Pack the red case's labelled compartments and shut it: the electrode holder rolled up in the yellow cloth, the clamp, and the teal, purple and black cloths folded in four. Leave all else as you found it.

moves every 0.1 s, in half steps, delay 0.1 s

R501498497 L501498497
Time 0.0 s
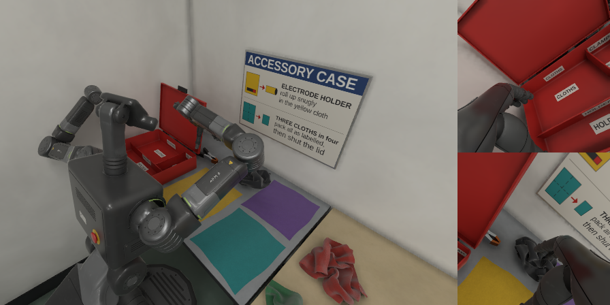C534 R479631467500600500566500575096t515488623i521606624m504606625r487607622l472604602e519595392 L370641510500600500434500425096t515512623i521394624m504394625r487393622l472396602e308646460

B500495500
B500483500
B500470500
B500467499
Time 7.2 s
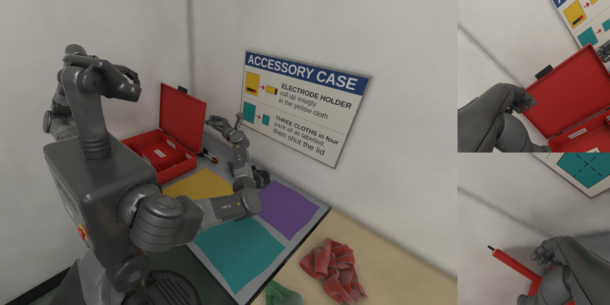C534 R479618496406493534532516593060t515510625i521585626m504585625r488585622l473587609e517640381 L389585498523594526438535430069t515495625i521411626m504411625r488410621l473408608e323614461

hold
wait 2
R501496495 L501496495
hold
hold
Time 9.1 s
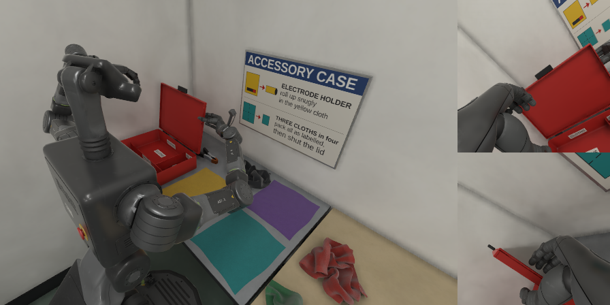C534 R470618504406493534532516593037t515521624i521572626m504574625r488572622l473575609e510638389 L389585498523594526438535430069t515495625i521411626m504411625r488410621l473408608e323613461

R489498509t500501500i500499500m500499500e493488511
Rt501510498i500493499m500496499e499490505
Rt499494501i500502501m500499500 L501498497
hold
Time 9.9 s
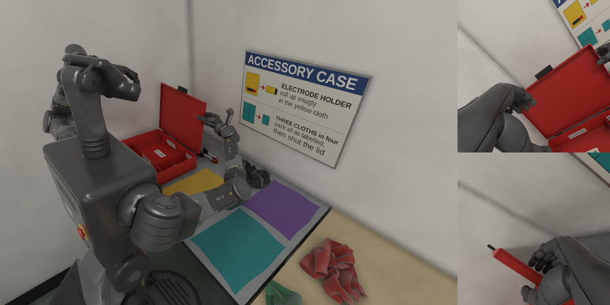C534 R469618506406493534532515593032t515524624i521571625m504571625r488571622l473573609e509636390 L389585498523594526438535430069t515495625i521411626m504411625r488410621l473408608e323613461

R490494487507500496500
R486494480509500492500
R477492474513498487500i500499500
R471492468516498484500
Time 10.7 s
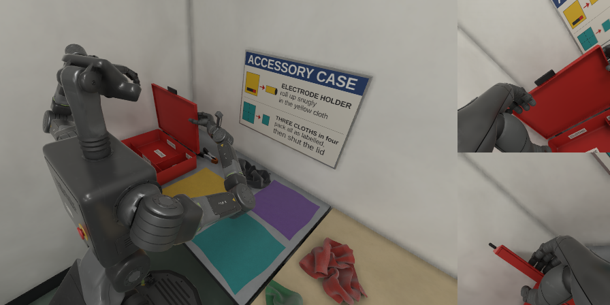C534 R459617495406505533533490594032t515523624i521571626m504571626r488571622l473573609e514641384 L389585498523594526438535430069t515495625i521411626m504411625r488410621l473408608e323613461

R465502461521500480500i500499500
R465506461521500480500
R466508462519498481500i500501500
R469508465518498484500
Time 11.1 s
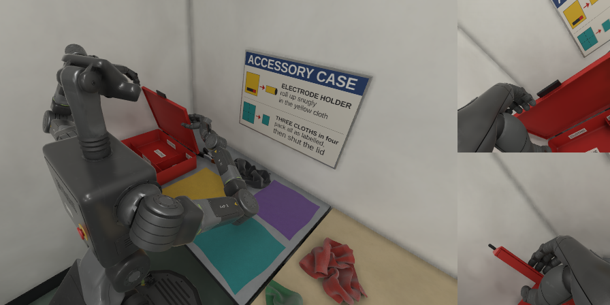C534 R451619488407513534530472591031t515523624i521570626m504570625r488571622l473573609e516643380 L389585498523594526438535430069t515495625i521411626m504411625r488410621l473408608e323613461

R475508471515500486500e507506489
R483506480512500488500e508500493
R492502486e503500498
Re500502500
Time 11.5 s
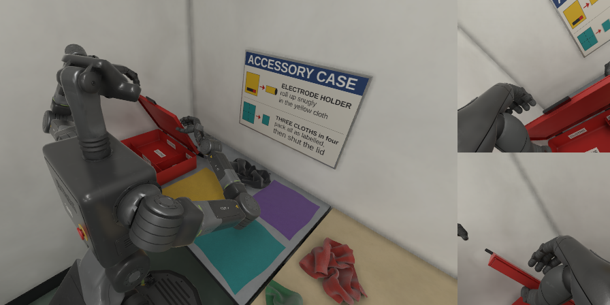C534 R447620483408518536527462588033t515523624i521571626m504570625r488571622l473573609e517644378 L389585498523594526438535430069t515495625i521411626m504411625r488410621l473408608e323613461

R501500497t501501500
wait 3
Rt500502500
R502498499
hold
R503498501502500499500
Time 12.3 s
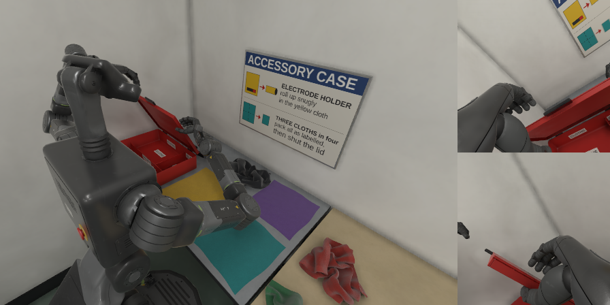C534 R447621483408518535527462589032t515523624i521571626m504570625r488571622l473573609e517645378 L389585498523594526438535430069t515495625i521411626m504411625r488410621l473408608e323613461

hold
hold
hold
R498502492502500499500
R492504486504500495500
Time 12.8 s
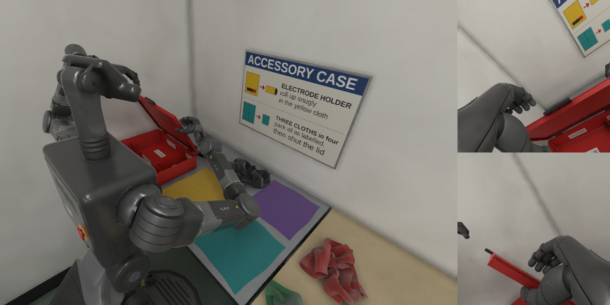C534 R447621484408518536527461588032t515523624i521571626m504570625r488571622l473573609e517645377 L389585498523594526438535430069t515495625i521411626m504411625r488410621l473408608e323613461

R486508480509500492500t500502500
R481512476513500487500
R475518471517500482500
R471522468519500481500
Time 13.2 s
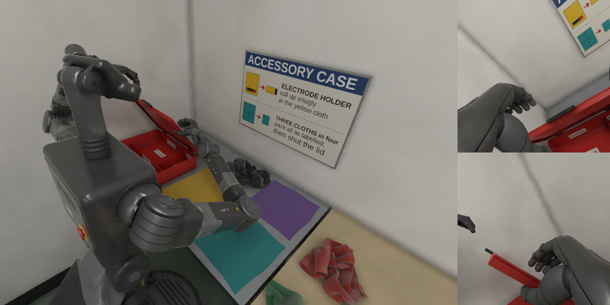C534 R444623480409521537525455586031t515524625i521571626m504570625r488571622l473573609e517646376 L389585498523594526438535430069t515495625i521411626m504411625r488410621l473408608e323614461

R470526466521500480500
R470528466521500480500t499501500
R473530467521500480500
R474532469521500480500e505502490
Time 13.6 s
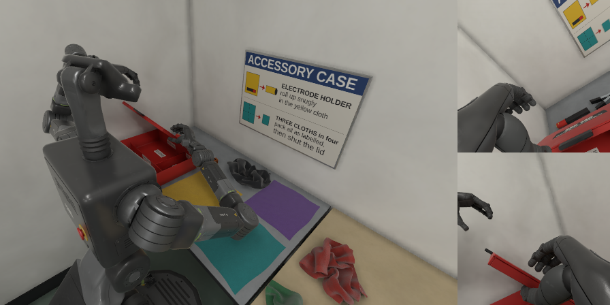C534 R438629474413528541517440578032t515524625i521571626m504570625r488571622l473573609e516652372 L389585498523594526438535430069t515495625i521411626m504411625r488410621l473408608e323613461

R476534472521498480500t500501499e508498490
R477536474521498480500e504502491
R478540476521500480500e499506491
R480540475521500480500e499506491
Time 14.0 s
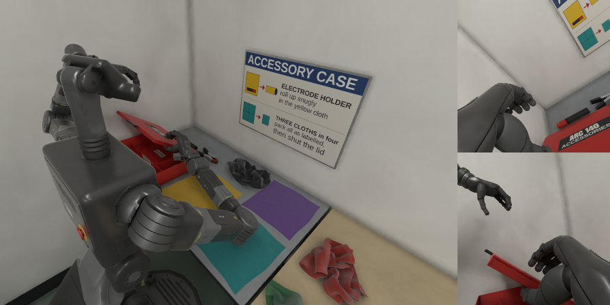C534 R432638468418534546506426567033t515523624i521571626m504570625r488571622l473573609e516654369 L389585498523594526438535430069t515495625i521411626m504411625r488410621l473408608e323613461

R484536477519500481500t500503500e498506492
R486536480517498482500e497506495
R488536484516498484500e498506497
R489536486516500484500e498506497
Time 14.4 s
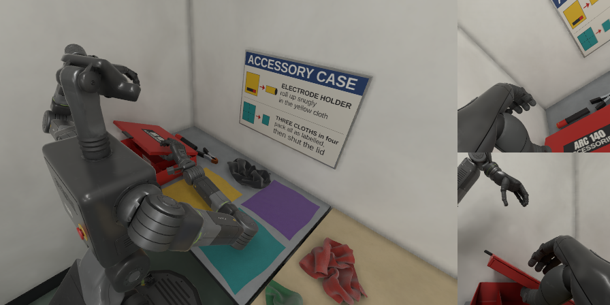C534 R428645464422538551497418557033t515522624i521571626m504570625r488571622l473573609e516655367 L389585498523594526438535430069t515495625i521411626m504411625r488410621l473408608e323613461

R490534487516500484500e497504499
R493532488515500486500e497502499
R495528491512500488500t500503499e497502499
R496522493510500489500e498502501
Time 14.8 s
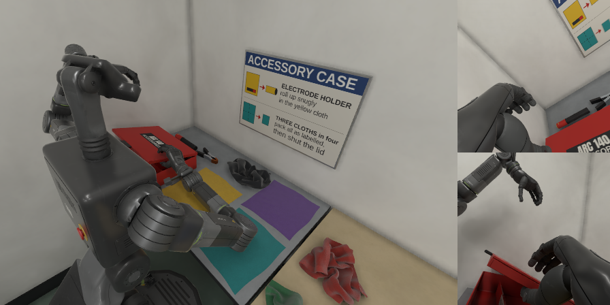C534 R426653462427540555487413547033t515523625i521571626m504570625r488571622l473573609e515657366 L389585498523594526438535430069t515495625i521411626m504411625r488410621l473408608e323613461

R497514495508500493500e498502501
R500510496504500495500t501503500e498500501
Rt501504500e498500501
hold
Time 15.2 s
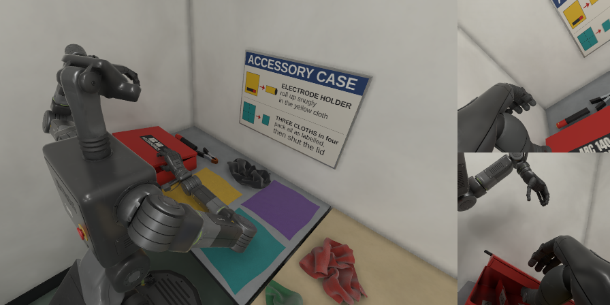C534 R425657461429541557482411542033t515523624i521571626m504570625r488571622l473573609e515657366 L389584498523594526438535430069t515495625i521411626m504411625r488410621l473408608e323613461

hold
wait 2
L503500501
L505502504497500499500
L508504509496502498500
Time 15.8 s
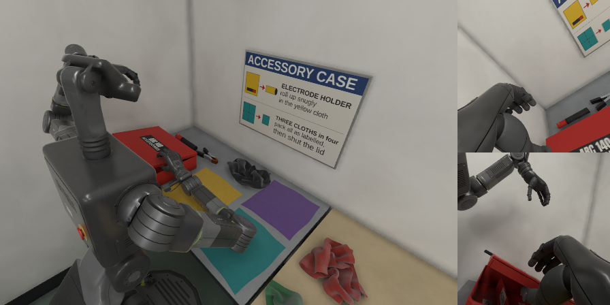C534 R425657461429541557482411542032t515523625i521571626m504570625r488571622l473573609e515657366 L389585498523594526438535430069t515495625i521411626m504411625r488410621l473408608e323614461

L509508515496502498500
L512512521493502497500e509512506
L514516524491502496500e513516511
Rt501504499 L518518529490502495500e512516509
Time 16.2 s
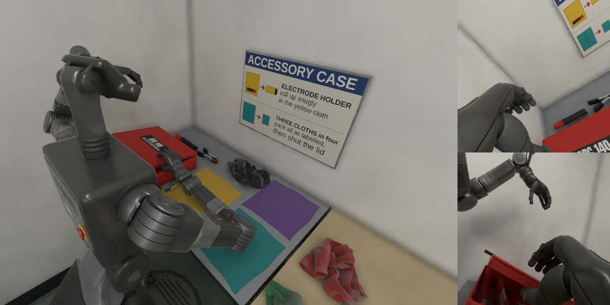C534 R425657461429541557482411542032t515523625i521571626m504570625r488571622l473573609e515657366 L391588503526594520437532429069t515495625i521411626m504411625r488410621l473408608e324615462

L521524534490502495500e511516507
L524528537489504493500e511518507
L528534539489504493500e515520510
L532538541487502494500e520518514
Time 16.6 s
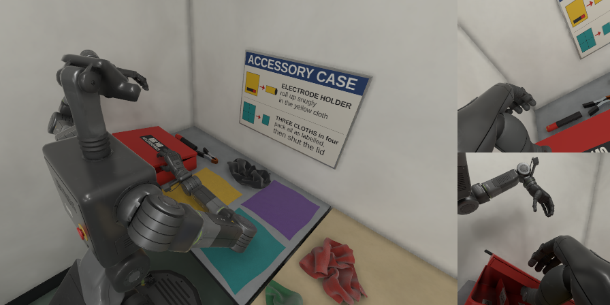C534 R425657461429541557482411542031t515524624i521571626m504570625r488571622l473573609e515657366 L395593509530595513437530428069t515495625i521411626m504411625r488410621l473408608e326617463

L537540543488502496500e524518516
L541546545488504496500e526518517
L546550545488504496500e526516517
Rt500503500 L549554543486504497500e530516519
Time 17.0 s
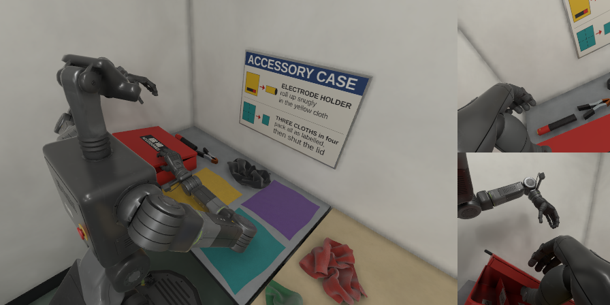C534 R425657461429541557482411542032t515524624i521571626m504570625r488571622l473573609e515657366 L404604520534594502436524427069t515495625i521411626m504411625r488410621l473408608e332621467

L554558542487504498500
L555560541491504501500
L556564539492502502500e533508520
L557564536492502502500e530502519
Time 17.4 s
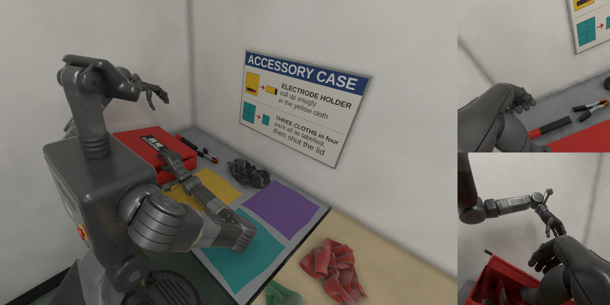C534 R425657461429541557482411542032t515523625i521571626m504570625r488571622l473573609e515657366 L416617528533594493434517427069t515495625i521411626m504411625r488410621l473408608e339623471

Rt500503499 L556564534493502504500e530498519
L556564531495502508500e533496520
L551562530499502510500e533490520
L547560528499502510500e534492517
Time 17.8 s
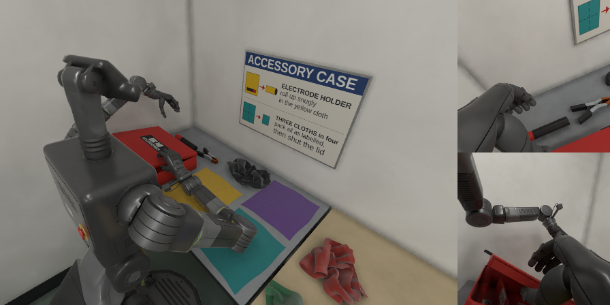C534 R425657461429541557482411542032t515523624i521571626m504570625r488571622l473573609e515657366 L427631536528595488432511428069t515495625i521411626m504411625r488410621l473408608e346622476

L541556525500502512500e531490516
L538554524503502512500e531488516
L531548524506500513500e528486516
L526542524506500513500e526484512
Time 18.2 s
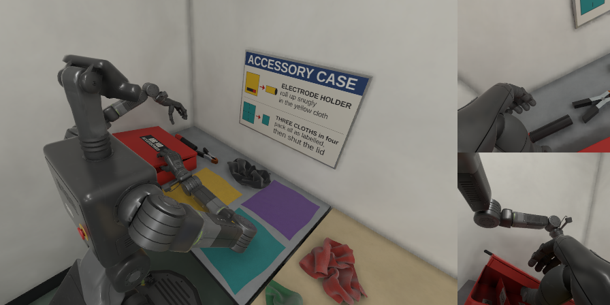C534 R425657461429541557482411542032t515523624i521571626m504570625r488571622l473573609e515657366 L435643541519597488430505429069t515495625i521411626m504411625r488410621l473408608e353620479

L521538523508500514500e527482514
L515532521508500514500e522482510
L511526522507500512500e521484508
L505522520509500511500e517482509
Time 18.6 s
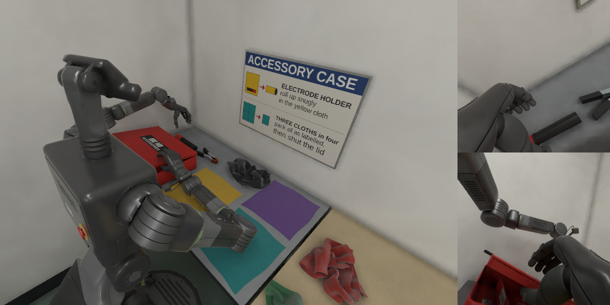C534 R425657461429541557482411542032t515523624i521571626m504570625r488571622l473573609e515657366 L437650546511599492429502429069t515495625i521411626m504411625r488410621l473408608e357617481

L502516520509500511500e516486507
Rt499504500 L500512516508500509500e513486506
L501508513507500508500e512490504
L499506510506500506500e509492504
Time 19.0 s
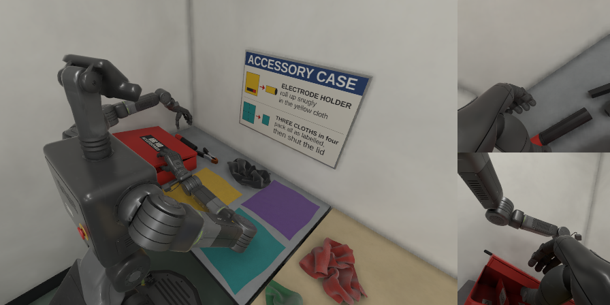C534 R425657461429541557482411542032t515523625i521571626m504570625r488571622l473573609e515657366 L438654551503600498429501429069t515495625i521411626m504411625r488410621l473408608e361613483

L498504508503500505500e508494502
L498500504502500503500
hold
L501496497
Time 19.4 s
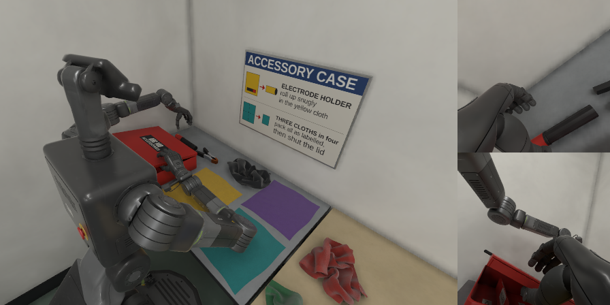C534 R425657461429541557482411542032t515523625i521571626m504570625r488571622l473573609e515657366 L437655553500600500429500429069t515495625i521411626m504411625r488410621l473408608e363612483

Rt500504499
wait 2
L501506497i500501500m500501500r500501500l500501501
L501520497t500496500r500503500l500503501
L502536499t500500499m500502500
L503546501t500498500r500504500l500503501
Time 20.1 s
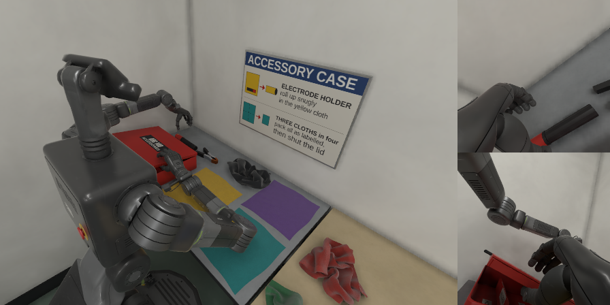C534 R425657461429541557482411542032t515523624i521571626m504570625r488571622l473573609e515657366 L437659553500600500429500430067t515493625i520411626m504412625r488411621l473410609e363614483

L502552499t501485499i500508500m500506499
L502552499t500496500i501503500m500504500r500504500l500503500
L502552499503502501500i501503500m500503500
L503552501t500497500i500502500m500502501r500503500l500503500
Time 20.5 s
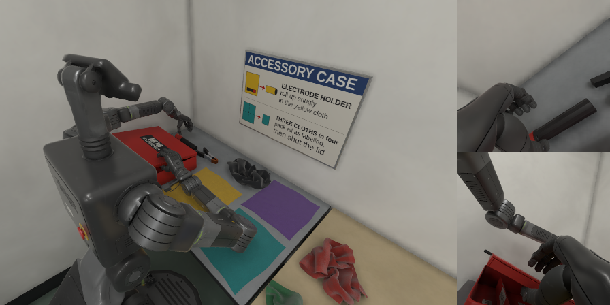C534 R425657461429541557482411542032t515523624i521571626m504570625r488571622l473573609e515657366 L438668554500600499429500430053t516485624i521416626m504416625r488415621l473413610e364617483

L503552501t500489499i500505500m500503500
L502550499t500499500i500503500r500502500l500502500
L502540499
L502526499
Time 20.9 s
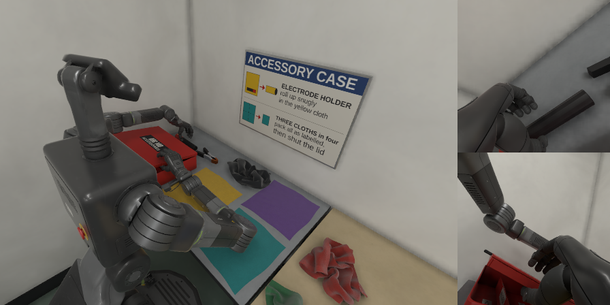C534 R425657461429541557482411542032t515523624i521571626m504570625r488571622l473573609e515657366 L438680554500600500428500430046t515481624i521419626m504419625r488418621l473416610e366622482

L501510497
hold
L501496497
hold
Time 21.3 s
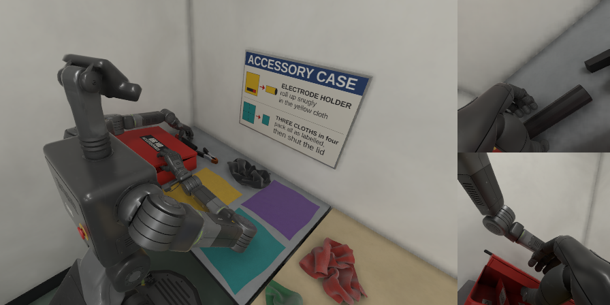C534 R425657461429541557482411542032t515523624i521571626m504570625r488571622l473573609e515657366 L438684554500600500428500430052t515486624i521419626m504419625r488419621l473417609e367624482

hold
Lt500496500i500505500m500505500r499505500l500504500
hold
Rt500503500 Lt500496500i500506500m500505500r500505500l500504500
Lt500496500i500506500m500505500r500505500l500504500
Lt500496500i500506500m500505500r500505500l500504500
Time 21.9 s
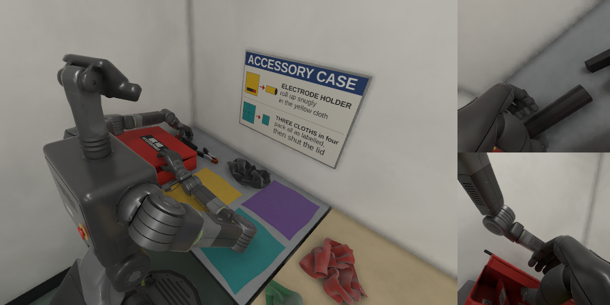C534 R425657461429541557482411542032t515523624i521571626m504570625r488571622l473573609e515657366 L438684554500600500428500430043t515483624i521424626m504424625r487423621l473421609e367624482

Lt500496500i500507500m500505500r500505500l500504500
Lt500496500i500502499m500505500r500505500l500504500
Rt500504499 Lt500496500m500505500r500505500l500504500
Lt500496500m500502500r500505500l500504500
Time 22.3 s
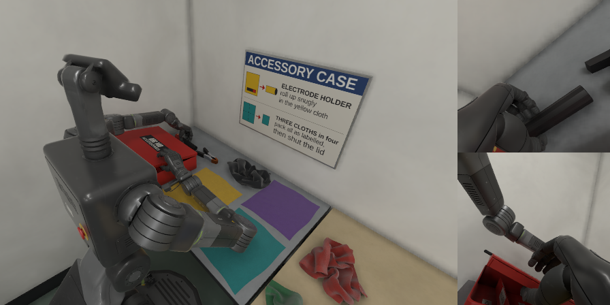C534 R426657461429541557482411542032t515523625i521571626m504570625r488571622l473573609e515657366 L438684554500600501428500430033t515478624i521430626m504430625r487430621l473426609e367624482

Lt500495499i500504500r500505500l500507500
Lt501483495i499510498m500504498r500502499
Lt502472491i499515496m500508497r501504499
Lt503470490i499515496m500508497r501505499
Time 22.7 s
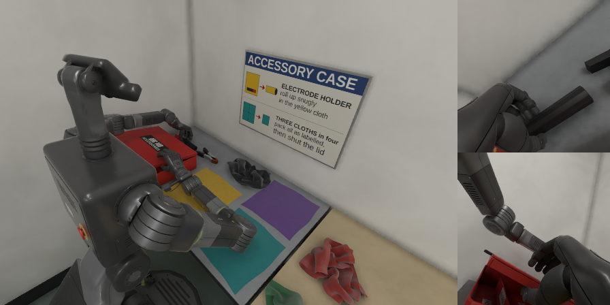C534 R426657461429541557482411542032t515523624i521571626m504570625r488571622l473573609e515657366 L438684554500600501428500430029t515476624i521432625m504431625r487432622l473434609e367624482

Li500516495m500509497r501505499l500501500
Lt503471490i500517495m500510497l500502500
hold
hold
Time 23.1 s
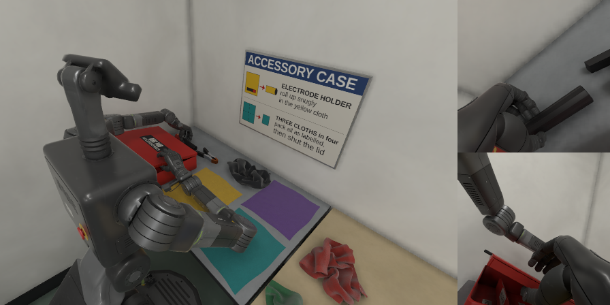C534 R425657461429541557482411542032t515523624i521571626m504570625r488571622l473573609e515657366 L438684554500600501428500430028t515475624i521432625m504432625r488432622l473435609e367624482

L500486496e498488504
L500470496
L499448498
L500434496
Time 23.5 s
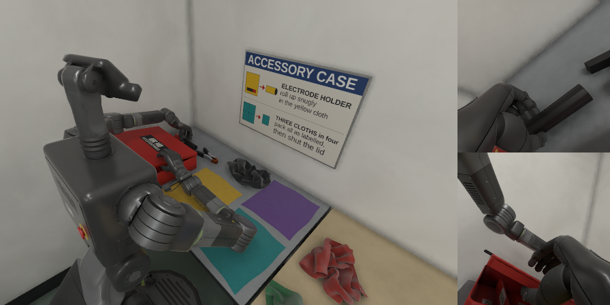C534 R425657461429541557482411542032t515523624i521571626m504570625r488571622l473573609e515657366 L438682554500600500428500430027t516475624i521433625m504433625r488434621l473436609e366622482

Rt500503499 L500424496
L499420494
L495424491
L493426485
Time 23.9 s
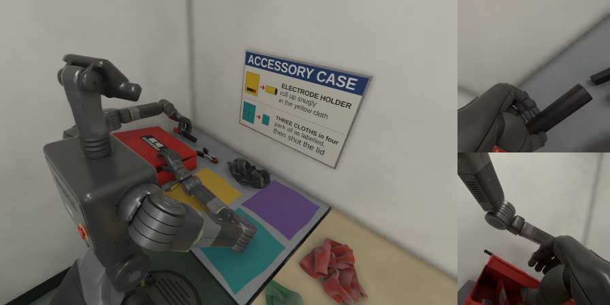C534 R425657461429541557482411542032t515523624i521571626m504570625r488571622l473573609e515657366 L438666554500600501428500430027t516475624i521433625m504433625r488434621l473436609e363616483

L489428481
Rt500503500 L484430477502500499500
L481434472501500497500t501470489r500503499
L478436467501500497500
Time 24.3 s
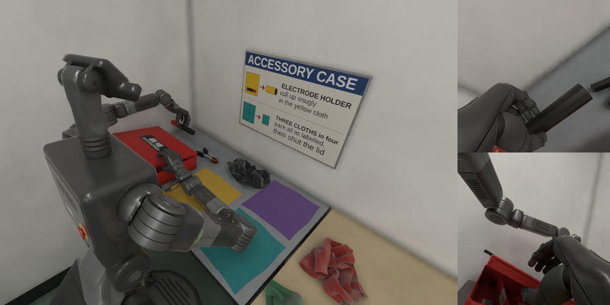C534 R425657461429541557482411542032t515523624i521571626m504570625r488571622l473573609e515657366 L436654551500600501429501430027t516475624i521433625m504433625r488434621l473436609e359612482

L476438463502500496500
L472440461e453476484
L471440459503500498500
L472440458
